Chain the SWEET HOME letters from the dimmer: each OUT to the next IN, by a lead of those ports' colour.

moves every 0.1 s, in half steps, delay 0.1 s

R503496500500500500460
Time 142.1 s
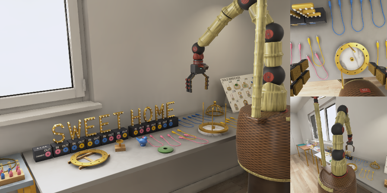C513 R588598706500600499587500549132e648462654

R495502494500500500460
R481512487501500502460
R462528477
R443542468501502502460
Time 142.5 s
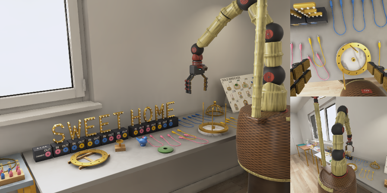C513 R586600704500600500587500549124e647462654

R429556458501502502460
R418564452501502502460
R413566448503500503460
R410566448501502504460
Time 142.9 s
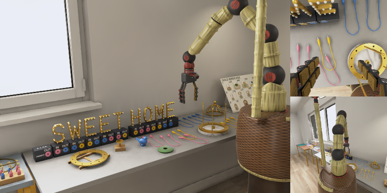C513 R570612696501600501588499548088e634468656

R410566448501502504460
R412568447501502504460
R410568448501500504460
R410568448501502504466
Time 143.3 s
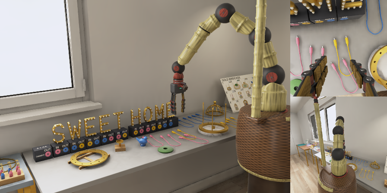C513 R551627686500600502588499547052e617478656

R411566450
R413568448503502503500
R425572456
R446576468
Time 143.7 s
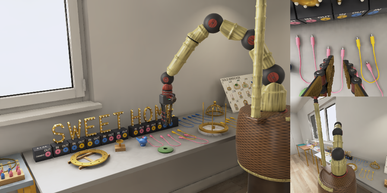C513 R533641676499600504589499546023e601491653

R469568482501500504500
R488552492
R499528498
R503510500500502503500
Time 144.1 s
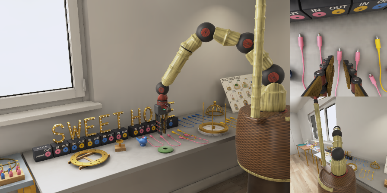C513 R526655672499600505589499545023e591503652

hold
hold
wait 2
R503494500
R504492499
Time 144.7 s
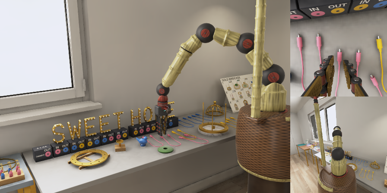C513 R526655672498600505589500545023e590504652

R504492499
hold
hold
R503512500500508500500
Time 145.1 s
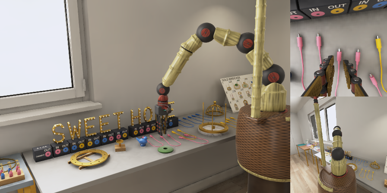C513 R527655672498600505589500545023e591503652

R504526502500514500500
R504534502500512500500
R501526502
R503514500
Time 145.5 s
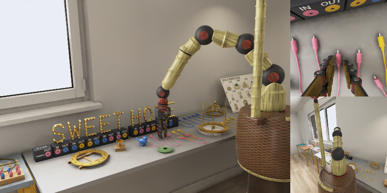C513 R527660673498600505592500538022e589507653

R504502499
R504500499
R504500499500500500478
hold
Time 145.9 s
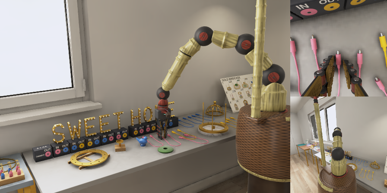C513 R527661673498600504592500538022e588508653

hold
hold
hold
R504500499
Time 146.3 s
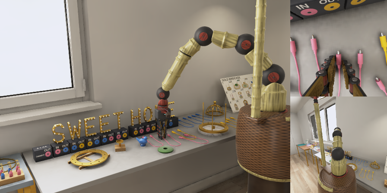C513 R527662673498600504593501538014e588508653

hold
hold
hold
hold
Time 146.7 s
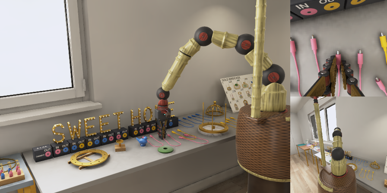C513 R527662673498600504593500538010e588508653

R504486499
R504470499
R501442502
R502418506500498500500
R502390517500496500500
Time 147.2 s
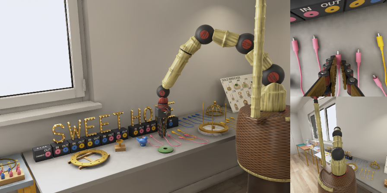C513 R527657673498600505592500538010e590504653

R505374530502492499500
R505364546502488499500
R506364556500486497500
R506364561499486498500
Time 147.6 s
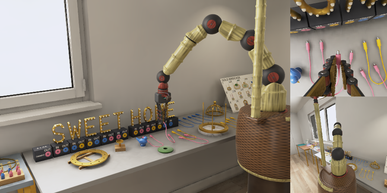C513 R527633678497600505590500543010e601490653

R506364561499486498500
R506364553502488499500
R504362541502490499500
R503362524502494499500
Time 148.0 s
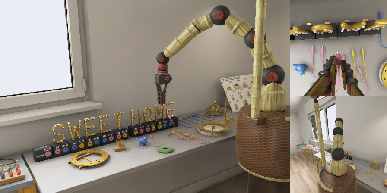C513 R528606690497600504586501552010e612479655

R503362513
R502364506
R502364506
R504372507
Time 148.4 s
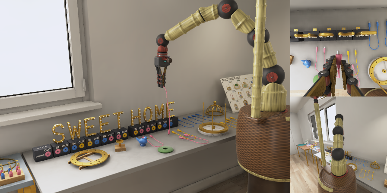C513 R528579694497600505584500554010e621471653

R505384515
R506408522
R508434528
R509462529
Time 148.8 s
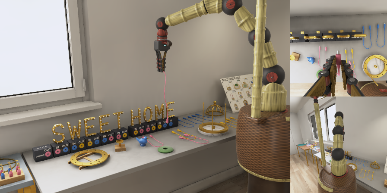C513 R529556696497600505584500554010e625467652

R509482529
R509494532
R509496532
R511496531
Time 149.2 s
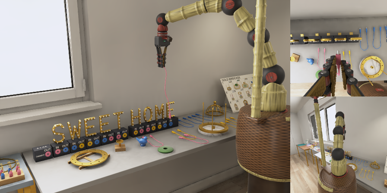C513 R530552703497600504584500554010e625468654

R511496531
R509496529
R509496526
R507498520
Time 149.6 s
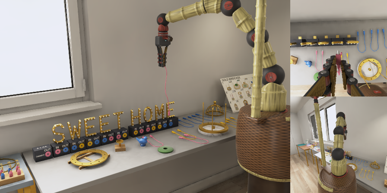C513 R531552709497600504584500554010e625469657

R507498518
hold
R505496503
hold
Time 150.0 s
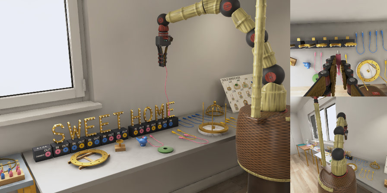C513 R532552713497600504584500554010e624469658

hold
hold
R503496500
hold
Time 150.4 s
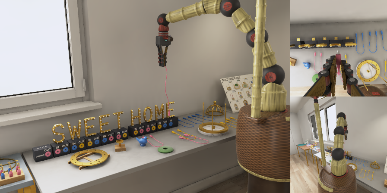C513 R532552713497600504584500554010e625469658

B500501500
B500504500
B499508500
B498512501
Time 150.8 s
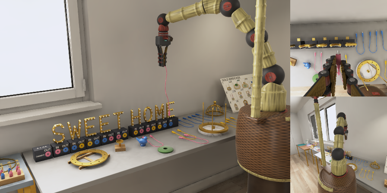C513 R531552713497600504584500554010e624469658

B497517501
B497522501
B497526501
B497530501
